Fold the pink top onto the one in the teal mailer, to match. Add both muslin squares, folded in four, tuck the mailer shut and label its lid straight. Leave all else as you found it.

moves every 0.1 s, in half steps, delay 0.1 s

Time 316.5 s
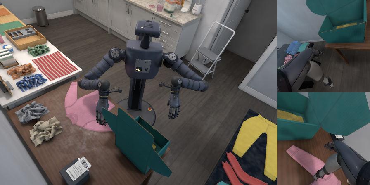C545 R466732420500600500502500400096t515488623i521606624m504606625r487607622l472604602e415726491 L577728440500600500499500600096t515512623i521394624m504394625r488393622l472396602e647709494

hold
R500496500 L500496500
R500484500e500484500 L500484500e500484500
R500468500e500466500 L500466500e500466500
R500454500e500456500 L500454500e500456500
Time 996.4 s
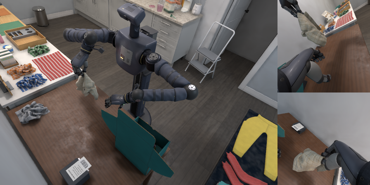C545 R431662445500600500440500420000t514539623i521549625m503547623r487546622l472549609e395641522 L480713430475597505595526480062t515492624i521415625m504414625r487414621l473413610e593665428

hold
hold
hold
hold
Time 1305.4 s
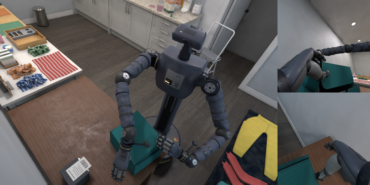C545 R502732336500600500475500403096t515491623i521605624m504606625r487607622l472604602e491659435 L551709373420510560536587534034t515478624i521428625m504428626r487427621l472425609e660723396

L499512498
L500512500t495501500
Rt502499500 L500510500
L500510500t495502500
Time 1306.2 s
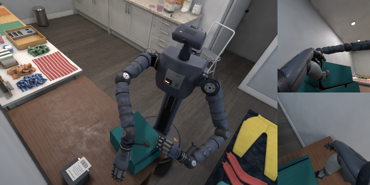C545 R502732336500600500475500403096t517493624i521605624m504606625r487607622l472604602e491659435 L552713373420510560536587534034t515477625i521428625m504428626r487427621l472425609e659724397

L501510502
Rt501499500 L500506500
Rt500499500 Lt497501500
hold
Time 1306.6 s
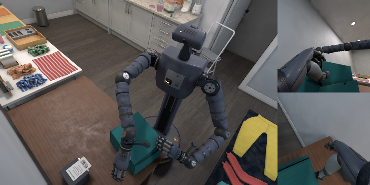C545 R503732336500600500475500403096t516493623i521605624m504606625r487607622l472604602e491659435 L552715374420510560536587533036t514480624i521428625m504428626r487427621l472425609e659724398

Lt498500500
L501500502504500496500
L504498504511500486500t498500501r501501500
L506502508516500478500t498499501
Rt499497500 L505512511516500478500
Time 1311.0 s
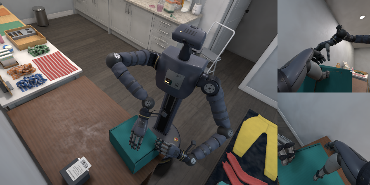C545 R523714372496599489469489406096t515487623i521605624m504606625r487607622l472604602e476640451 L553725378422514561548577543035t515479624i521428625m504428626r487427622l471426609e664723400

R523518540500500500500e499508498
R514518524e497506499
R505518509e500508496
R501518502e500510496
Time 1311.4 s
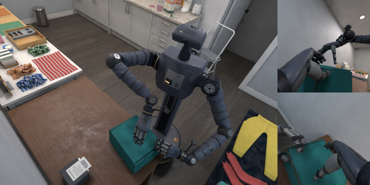C545 R528718380496599488469487406096t515487623i521605624m504606625r487607622l472604602e475641451 L553725378422514561548577543035t515478624i521428625m504428626r487427622l471426610e664723400

R500516500e500510496 Ll499502499
R500510500e501506497
hold
hold
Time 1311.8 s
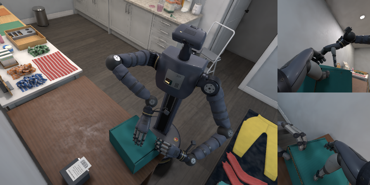C545 R528721380496599489469488406096t515487623i521605624m504606625r487607622l472604602e476643450 L553725378422514561548577543035t515478624i521428625m504428626r487427622l471426609e664723400

hold
R500502500 L500500500l500502500
R500506500 L502500499
R500508500 L503498501
R500508500499500498500 L504496500
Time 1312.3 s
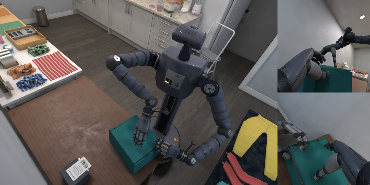C545 R528721380496599489469488406096t515487623i521605624m504606625r487607622l472604602e476643450 L553725378422514561548576543035t515478624i521428625m504428626r487427622l471426609e665723400

R500506500 L508492498503500496500
R500504500t500501500 L512490496504500494500t501500500
R500506500 L513488495505500493500l501498500
R500506500 L515486495507500492500
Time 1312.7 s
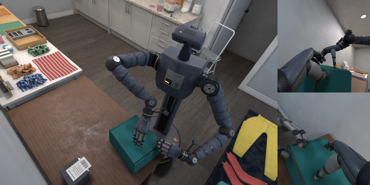C545 R528723380497599488469488406096t515487623i521605624m504606625r487607622l472604602e475644450 L555723378423516562550574544034t514478624i521428625m504428626r487427622l471428609e668720399

R500504500 L525482487508500489500l501498500
R500504500 L534480478510500488500
R500504500 L537476475512500487500
Rt499501500 L535478476512500487500
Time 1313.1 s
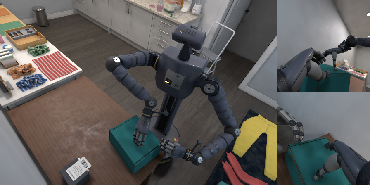C545 R528724380497599488469488406096t515488623i521605624m504606625r487607622l472604602e475645450 L560720375424517562555568549034t515478624i521428625m504428626r487427622l472426609e673715397

L521486485507500492500
R498502501t500501500
hold
hold
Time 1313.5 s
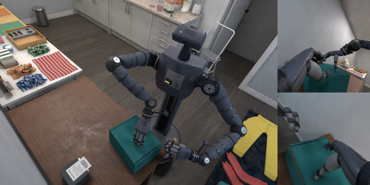C545 R528724380497599488469488406096t515488622i521605624m504606625r487607622l472604602e475645450 L565717372425519563559562552034t515478624i521428625m504428626r487427622l472426609e678709396

Rt499499499
Rt499497498
hold
Rt499497499
R500500500t500499500
Rt500502502
hold
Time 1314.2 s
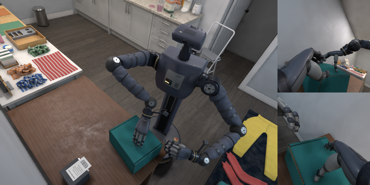C545 R528724380497599488469488406096t515485621i521605624m504606625r487607622l472604602e475645450 L565717372425519563559562552034t515478624i521428625m504428626r487427622l472426609e678709396

Rt501503502
Rt501504501
R500502500
R500504500499500503500
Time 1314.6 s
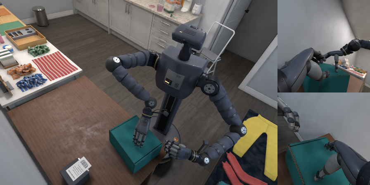C545 R528724380497599488469488406096t515488623i521605624m504606625r487607622l472604602e475645450 L565717372425519563559562552034t515478624i521428625m504428626r487427622l472426609e678709396

R500506500
R500506500t500502501
hold
hold
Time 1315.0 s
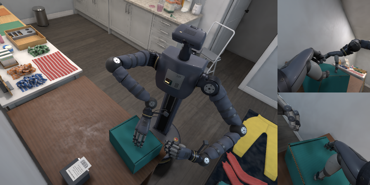C545 R528725380496599488469488406096t515488623i521605624m504606625r487607622l472604602e476646449 L565717372425519563559562552034t515478624i521428625m504428626r487427622l472426609e678709396

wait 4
Rt500501500
Rt500500501
hold
hold
R499490498t500504501i500494501m500496500r500497500l500498501
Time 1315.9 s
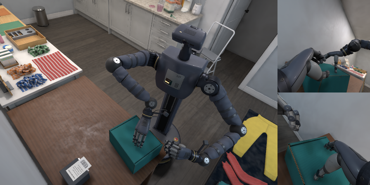C545 R528725380496599488469488406096t515489623i521605624m504606625r487607622l472604602e476646449 L565717372425519563559562552034t515478624i521428625m504428626r487427622l472426609e678709396

R497478499t500508501i500491501m500494500r500490500l500493504
R495470498497500499500t500507501i500492501e498478510
R491468500494500501500m500494500r500496500
R488468499493500504500m500495500r500498500
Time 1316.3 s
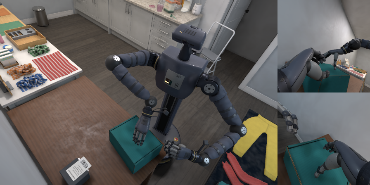C545 R527719380496599486469485406087t515496624i521596625m504600625r487597622l472598606e475642451 L565717372425519563559562552034t515478624i521428625m504428626r487427622l472426609e678709396

R490472498495500503500
R495482498
Rt500499500i500498501m500498501
Rt500500499i499500500m500499500
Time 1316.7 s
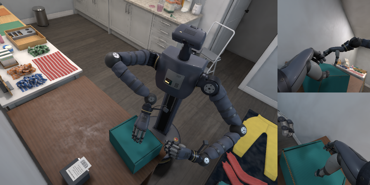C545 R525715379494599484469483406084t515497625i521596625m504596625r487596622l472597606e474640453 L565717372425519563559562552034t515478624i521428625m504428626r487427622l472426609e678709396

Rt500501500i500501500
Rm500501500
Rt499499500i501502500r500499500
Rt499496500i501505500m500504501r500482498l501492503
Rt500493499i502507499m501507500r501454481l504465502
Rt500492499i502504500m502509500r502448456l507444482
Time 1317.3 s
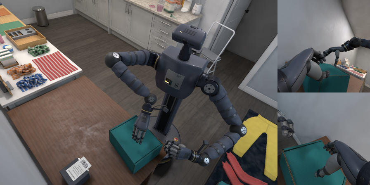C545 R525715379494599484469483406092t515493624i522601625m504599626r488574618l474585610e474640453 L565717372425519563559562552034t515478624i521428625m504428626r487427622l472426609e678709396

Ri502504499r502466450l506453456
Ri501503499r501489465l502478454
Rl500499474
Rt500499500r501500496l500503492
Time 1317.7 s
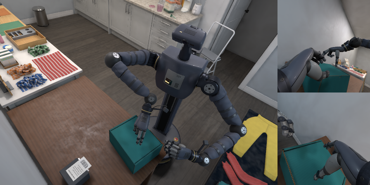C545 R525715379494599484469483406096t515488623i524605624m506606626r489540568l478538563e474640453 L565717372425519563559562552034t515478624i521428625m504428626r487427622l472426609e678709396

Rl500501497
hold
R496500500497502499500t500503501i500494501m500497499 L500498500499500498500t500498500i500502500m500502500r500502500l500502500
R473500491493504499500t500512501i500484501m500489499l501500499 L494494492490502494500t501495499m500502499
R448500481490506498500t500513501i500485501m500489500 L487488482479506490500t500499500m500501500
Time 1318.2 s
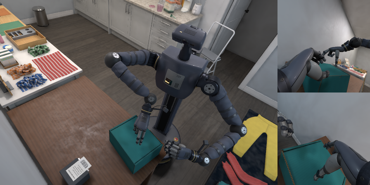C545 R523715379494598482468481407093t515492624i524598625m506601625r490540567l478539560e473641454 L565717371426522563561562550031t515476624i521430625m504430625r487429622l472427609e677708395

R434500475489506496500t500512500i500488500m500487500e472512530 L484484477473508487500
R431500474487508497500t500511500i500488500m500488500e474512529 L481484476473508487500
R434500475486508498500t500513500i500488500m500488500e474516529 L484484477473508487500
R436500474487508497500t500513500i500488500m500488500e476520528 L485484479473510487500
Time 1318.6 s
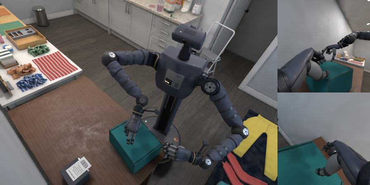C545 R510715373495597474463474411064t515506624i524583625m506587625r490540567l479539560e468643459 L561715367432539562568564536031t515476624i521430625m504429626r487429622l472428609e675704389

R436500474487508496500t500511500i500495500m500488500e478520527 L485484479473510487500
R434500475485508496500t500509500i500495500m500495500 L482486478473508487500
R432500476486508498500t500502500m500495500 L482486478473508487500
R434500475487506497500t500503500 L483484479473508487500
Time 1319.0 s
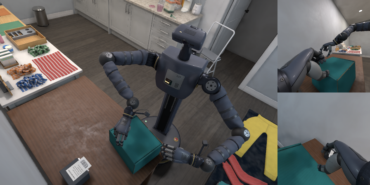C545 R496716368496594465457467416041t515519624i524574625m506576625r490540567l479539560e464648465 L558712362441557557576562518031t515476624i521430625m504430626r487429622l472428609e670699382

R436500474487506497500i500498500r500500499e487520518 L483484479471508488500
R436502476487508497500i500499500e489520514 L484484481473508487500
R437510478487508497500e490526512 L481486480473508487500
R441520481487506497500e491536509 L479488481473508487500
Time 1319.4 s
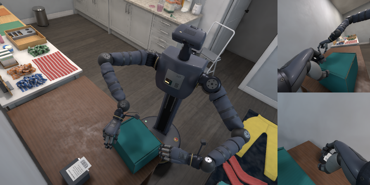C545 R480716361495590456452459422037t515521624i524572625m506573625r490540566l479540560e460654469 L554709356452575545584555498031t515476624i521430625m504430626r487429622l472428609e662693375

R442526482488506499500e494536505 L477488485473508487500
R444528481490506498500 L477488485473508487500
R443526480490506498500 L478486484474508488500
R444526481488506499500 L479488486474508488500
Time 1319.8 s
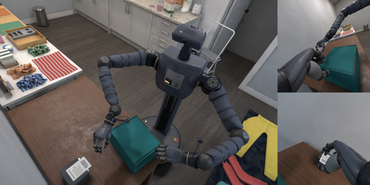C545 R468722357495586450448454428037t515521624i524572625m506573625r490540566l479539560e459662470 L550707352462587531588545483031t515476624i521430625m504430626r487429622l472428609e655688370

R442526482487508497500 L479488486473508487500
R442526482489508496500 L477488485473508487500
R444526481490506498500e506536490 L477488485474510488500
R448526481490506498500e508534489 L479490486474508488500
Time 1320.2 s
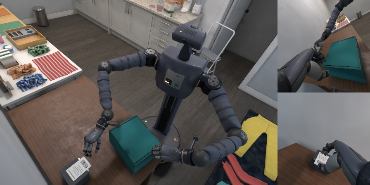C545 R455728353493582443444450434037t515521624i524572625m506573625r490540566l479539560e460671470 L545705348472595516590532469031t515476624i521430625m504430626r487429622l472428609e648683366

R467516488493504499500 L488494490483504493500
R489506496 L496496497494502496500
hold
R501498502
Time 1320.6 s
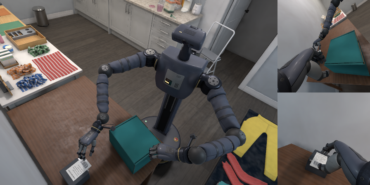C545 R451730351493580441442448437036t515521624i524572625m506573625r490540566l479539560e460674469 L544704347476597509590525465031t515476624i521430625m504430626r487429622l472428609e645681365

hold
hold
R495512494t500492500i500508500m500507500
R487524488498500501500t500491500i500509500m500509500 L500500500
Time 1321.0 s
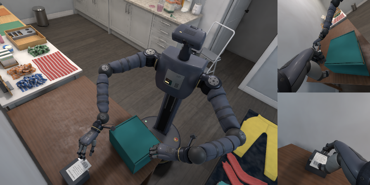C545 R450731350493580441442448437039t515520625i524574625m506574625r490540566l479539560e461675468 L544704347476597509590525465031t515476624i521430625m504430626r487429622l472428609e645681365

R486530485m500507500
R487530487499500503500
R490526489
R495524494498500501500
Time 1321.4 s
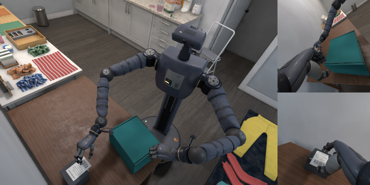C545 R447737348492580440443447437054t515512624i524581625m506581625r490540566l479539560e463681466 L544705346476597509590526465031t515476624i521430625m504430626r487429622l472428609e645681365

R498522496496500502500
R498524496
R491522491
R487518487e515512481
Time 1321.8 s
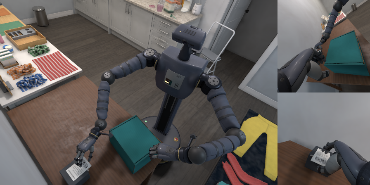C545 R446742346491579439443446438054t515512624i524581625m506581625r490540566l479539560e466686464 L544704347476597509590526465031t515476624i521430625m504430626r487429622l472428609e645681365

R489510488
R490502489
R490500489
R490500489
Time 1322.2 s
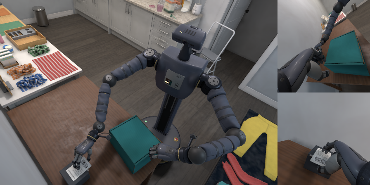C545 R444743343491579439443446438054t515512624i524581625m506581625r490540566l479539560e468687461 L544704347476597509590526465031t515476624i521430625m504430626r487429622l472428609e645681365

R495500494
hold
R498498501
hold
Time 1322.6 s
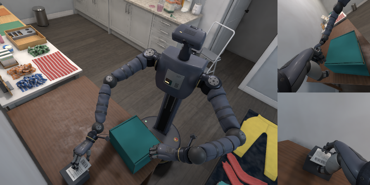C545 R443744343491579439443446438054t515512624i524581625m506581625r490540566l479539560e469688460 L544705346476597509590526465031t515476624i521430625m504430626r487429622l472428609e645681365

hold
R500500500
Rt500506500i500495500m500495500
R504498503
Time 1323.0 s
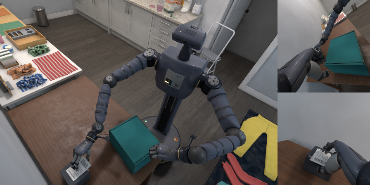C545 R443743343491579439443446438052t515513625i524580625m506580625r490540566l479539560e469688460 L544704346476597509590526465031t515476624i521430625m504430626r487429622l472428609e645681365

R504496504t500506500i500495500m500495500
R503496505t500505500i500495500m500495500
R504498504t500504500i500495500m500495500
R504498504t500504500i500495500m500495500
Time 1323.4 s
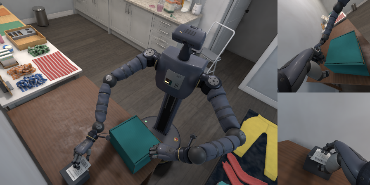C545 R443743343491579439444446438039t515520625i524574625m506574625r490540566l479539560e468687461 L544704347476597509590526465031t515476624i521430625m504430626r487429622l472428609e645681365

R504496504t500504500i500495500m500495500
R504496504t500504500i500495500m500495500
R502496504t500505500i500495500m500495500
R504496504t500505500i500495500m500495500
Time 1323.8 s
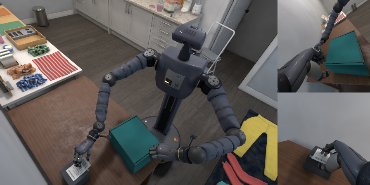C545 R444742344491579439443446438027t515525625i524567625m506567625r490540566l479539560e467686462 L544704347476597509590526465031t515476624i521430625m504430626r487429622l472428609e645681365

R504496504t500505500i500495500m500495500
R504498504t500505500i500495500m500495500
R504498504t500505500i500495500m500495500
R504498504t500505500i500495500m500495500
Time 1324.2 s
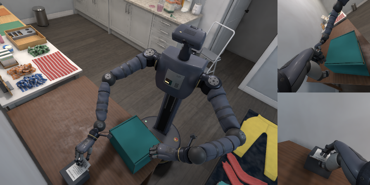C545 R445742345491579439444446438015t515531625i524561626m506561625r490540566l479539560e466686463 L544704346476597509590526465031t515476624i521430625m504430626r487429622l472428609e645681365

R503496505t500505500i500494500m500495500
R503496505t500505500i500494500m500495500
Rt500505500i500494500m500495500
R501500502501500502500t500505500i500495500m500495500
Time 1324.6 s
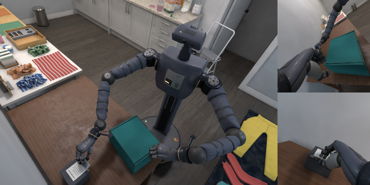C545 R446741346491579439443446438002t515537625i524554626m506555626r490540566l479539560e465685464 L544704347476597509590526465031t515476624i521430625m504430626r487429622l472428609e645681365

Rt500506500m500496500
Rt500503499i499498499m500498499
Rt500508497i498495498m500496497r500500499l500500499
Rt501513495i498493497m500493496r500500497l500500497
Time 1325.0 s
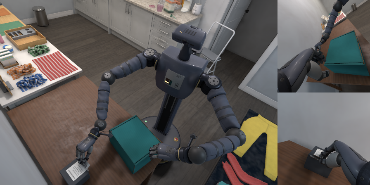C545 R446741346490579439444445438000t515538625i524552626m506554626r490540566l479540559e465685464 L544704347476597509590526465031t515476624i521430625m504430626r487429622l472428609e645681365

Rt501515494i498492497m499492496
Rt501514495r500500497l501500497
Rt501513495r500500497l501500498
Rl500500498
